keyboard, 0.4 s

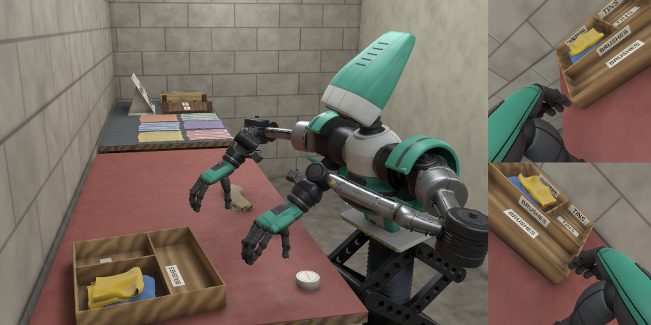R -93 524 1344, -9 99 -5, -87 -11 -48, 86, tips 15 -3 125, 21 97 125, 4 97 125, -13 97 122, -28 98 106. L 53 526 1037, -10 99 -4, 93 11 35, 86, tips 15 3 125, 21 -98 126, 4 -97 126, -13 -98 122, -28 -97 106. Base. Camera 641, 0 28 96, 100 0 0

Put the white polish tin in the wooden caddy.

R> x1 L> x1 B -82 60 -7.6
